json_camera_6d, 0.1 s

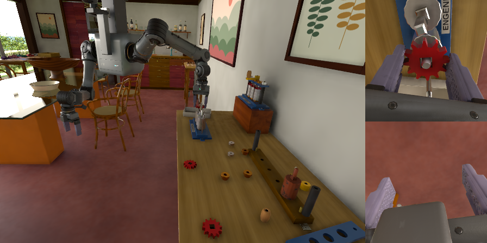R -652 58 1113, -4 92 40, -88 -22 42, 94. L 108 -100 1149, -4 92 40, -97 -12 19, 55. Base. Camera 1303, 4 -92 -40
{"right": {"position": [-0.652, 0.058, 1.113], "rotation": [-0.467, 0.337, -0.818, -0.884, -0.215, 0.416], "gripper": 0.094}, "left": {"position": [0.108, -0.100, 1.149], "rotation": [-0.222, 0.378, -0.899, -0.974, -0.120, 0.191], "gripper": 0.055}, "base": [0.000, 0.000, 0.000]}

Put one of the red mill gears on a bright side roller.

{"right": {"position": [-0.652, 0.058, 1.113], "rotation": [-0.467, 0.337, -0.818, -0.884, -0.215, 0.416], "gripper": 0.094}, "left": {"position": [0.108, -0.096, 1.150], "rotation": [-0.223, 0.378, -0.898, -0.974, -0.119, 0.191], "gripper": 0.043}, "base": [0.000, 0.000, 0.000]}
